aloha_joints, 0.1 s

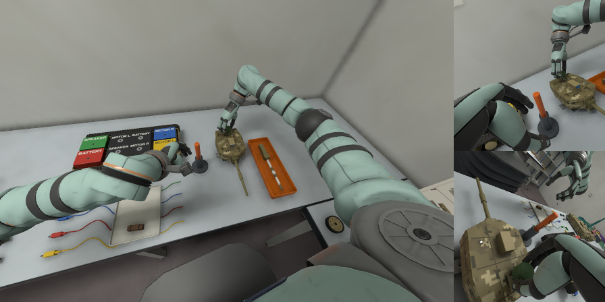R joints 72 45 -47 53 146 -117 -55, 575 -231 880, 0 0 -100, -41 91 0, 25, tips 13 19 104, 17 56 105, 3 57 105. L joints 69 37 -58 131 63 -102 131, 418 -42 951, 2 -46 -89, -99 10 -8, 47, tips 13 -10 104, 17 -69 106, 3 -69 105. Torso joints 209. Base. Head -22 43. Camera 157 -32 1323, 55 -27 -79, -37 -93 6
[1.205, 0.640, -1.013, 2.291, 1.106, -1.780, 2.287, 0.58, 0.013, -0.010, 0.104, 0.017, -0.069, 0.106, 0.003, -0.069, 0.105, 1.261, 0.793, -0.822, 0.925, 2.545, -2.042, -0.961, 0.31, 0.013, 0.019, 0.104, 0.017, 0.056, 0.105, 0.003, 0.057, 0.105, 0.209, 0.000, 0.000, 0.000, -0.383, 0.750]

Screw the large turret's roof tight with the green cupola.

[1.205, 0.640, -1.013, 2.291, 1.106, -1.780, 2.287, 0.58, 0.013, -0.009, 0.104, 0.017, -0.068, 0.106, 0.003, -0.068, 0.105, 1.254, 0.794, -0.820, 0.927, 2.541, -2.039, -0.966, 0.13, 0.014, 0.036, 0.100, 0.018, 0.046, 0.102, 0.004, 0.051, 0.103, 0.209, 0.000, 0.000, 0.000, -0.382, 0.750]
